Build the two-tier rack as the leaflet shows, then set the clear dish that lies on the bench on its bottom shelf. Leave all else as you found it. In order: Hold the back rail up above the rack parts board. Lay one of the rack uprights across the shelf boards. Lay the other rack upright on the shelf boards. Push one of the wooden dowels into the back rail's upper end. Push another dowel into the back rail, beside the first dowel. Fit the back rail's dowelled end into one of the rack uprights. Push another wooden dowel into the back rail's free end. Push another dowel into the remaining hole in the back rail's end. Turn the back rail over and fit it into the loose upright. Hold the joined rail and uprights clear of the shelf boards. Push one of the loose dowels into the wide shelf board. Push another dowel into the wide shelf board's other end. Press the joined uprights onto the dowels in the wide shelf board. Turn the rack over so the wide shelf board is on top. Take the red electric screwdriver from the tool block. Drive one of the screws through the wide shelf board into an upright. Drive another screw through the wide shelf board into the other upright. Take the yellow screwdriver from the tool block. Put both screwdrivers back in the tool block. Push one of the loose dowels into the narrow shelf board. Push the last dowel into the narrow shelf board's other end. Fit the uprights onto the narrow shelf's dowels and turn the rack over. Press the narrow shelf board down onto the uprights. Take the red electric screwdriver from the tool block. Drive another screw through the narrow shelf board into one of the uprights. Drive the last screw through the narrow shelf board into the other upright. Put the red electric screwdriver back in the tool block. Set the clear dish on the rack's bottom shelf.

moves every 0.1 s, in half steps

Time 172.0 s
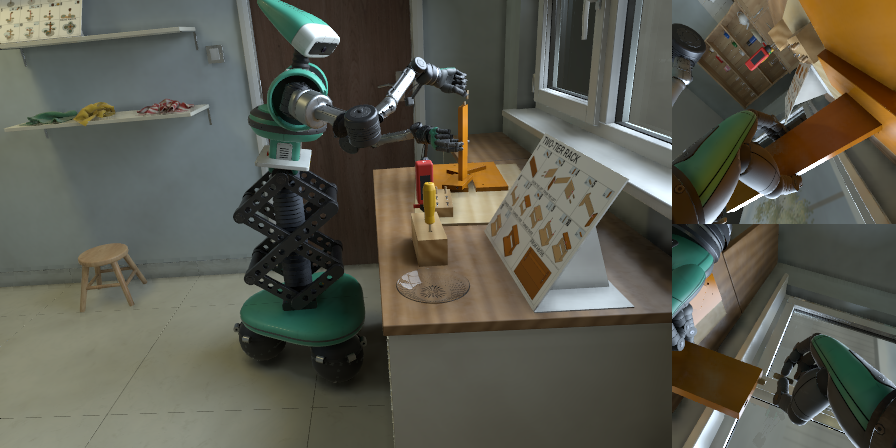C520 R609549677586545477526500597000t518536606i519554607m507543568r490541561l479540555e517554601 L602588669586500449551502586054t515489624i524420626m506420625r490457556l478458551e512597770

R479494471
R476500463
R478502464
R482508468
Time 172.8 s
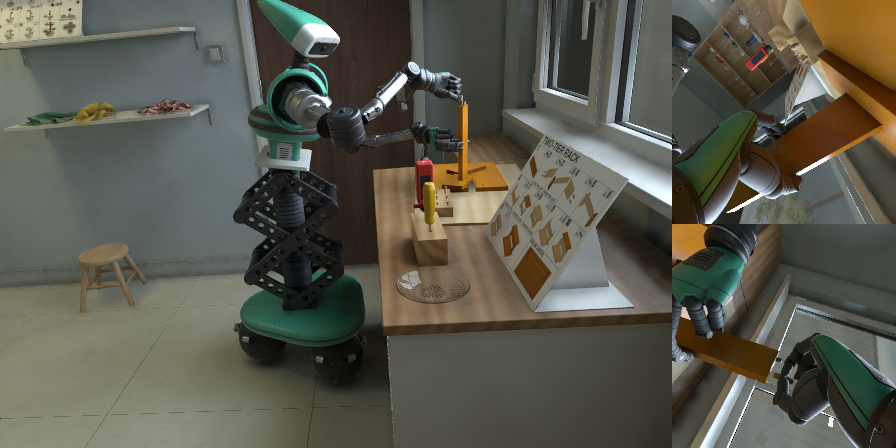C520 R603552667586545477525500597000t518536606i519554607m507543568r490541561l479540555e505552592 L602588669586500449551502586054t515489624i524420626m506420625r490457556l478458551e512597770

hold
R500500500
hold
hold
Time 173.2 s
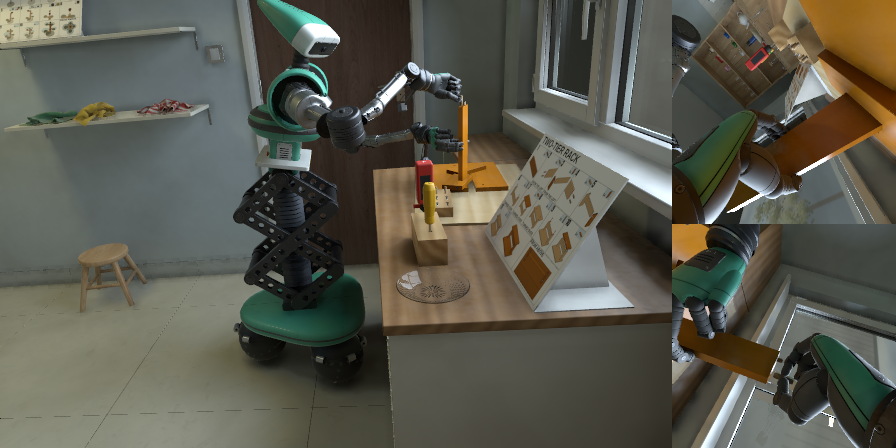C520 R603553666586545477525500597000t518536606i519554607m507543568r490541561l479540555e505552592 L602588669586500449551502586054t515489624i524420626m506420625r490457556l478458551e512597770

hold
hold
hold
hold
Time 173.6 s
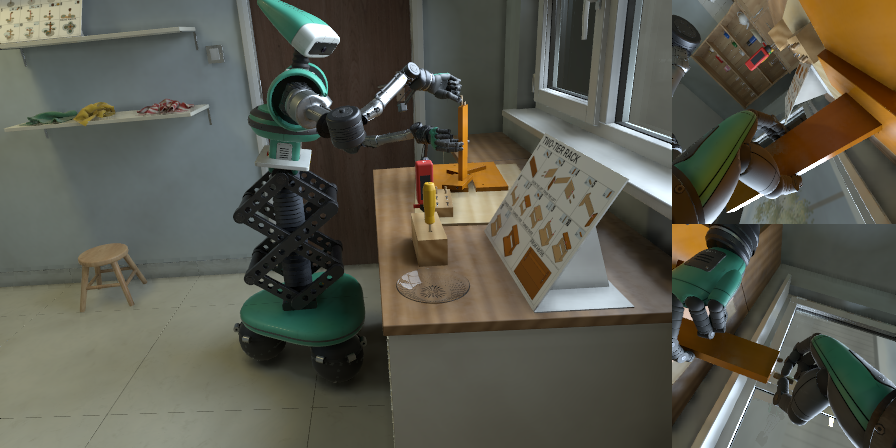C520 R603552667586545477525500597000t518536606i519554607m507543568r490541561l479540555e505552592 L602588669586500449551502586054t515489624i524420626m506420625r490457556l478458551e512597770

hold
R500502500
R500506500
R500508500t500502499i500498499
